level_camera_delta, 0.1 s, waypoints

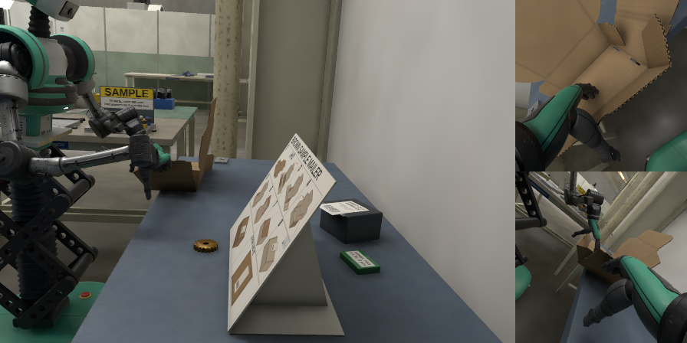R -285 356 1167, 1 90 43, -2 -43 90, 96, tips 15 -12 123, 21 106 124, 4 106 125, -12 107 122, -27 101 104. L -365 415 1456, -8 100 1, -99 -8 9, 96, tips 15 21 118, 21 -114 119, 5 -110 120, -12 -116 116, -28 -112 97. Base. Camera 1232, 1 26 97, 100 -6 0

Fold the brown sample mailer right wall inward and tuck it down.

R501501501500500500500t500500500i500500500m500499500r500500500l499504498 L498518502501500504500t500501499i500499500m498493500r500500500l500499499 B500500500
